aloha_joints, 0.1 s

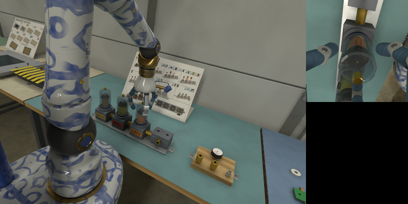R joints 6 0 3 127 0 53 -164, 377 -18 139, 0 0 -100, -94 33 0, 62, tips 0 -39 147, 34 20 146, -34 20 146. Torso joints 508. Base. Camera -152 -301 510, 80 36 -48, 47 -87 13
[0.102, 0.002, 0.047, 2.212, -0.002, 0.931, -2.860, 0.44, 0.000, -0.039, 0.147, 0.034, 0.020, 0.146, -0.034, 0.020, 0.146, 0.508, 0.000, 0.000, 0.000]

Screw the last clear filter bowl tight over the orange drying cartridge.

[0.102, 0.002, 0.047, 2.212, -0.002, 0.930, -2.860, 0.40, 0.000, -0.034, 0.147, 0.030, 0.017, 0.146, -0.030, 0.017, 0.146, 0.508, 0.000, 0.000, 0.000]
